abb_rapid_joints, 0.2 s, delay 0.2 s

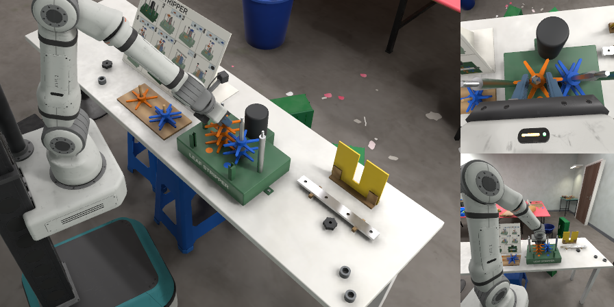R joints 27 5 135 56 25 90, 481 -125 157, 53 13 -84, 24 -97 0, 34. Torso joints 431. Base. Camera -46 -1087 1252, 33 57 -75, 87 -49 1
MoveAbsJ [26.9,4.8,134.6,56.3,25.2,90.1], vmax, fine, tool0;
g_MoveTo 34.4;
Set_torso [430.7];
Set_base [0.0,0.0,0.0];

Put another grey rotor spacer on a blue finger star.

MoveAbsJ [27.1,3.9,134.5,54.6,25.9,91.9], vmax, fine, tool0;
g_MoveTo 36.6;
Set_base [0.2,0.0,0.0];
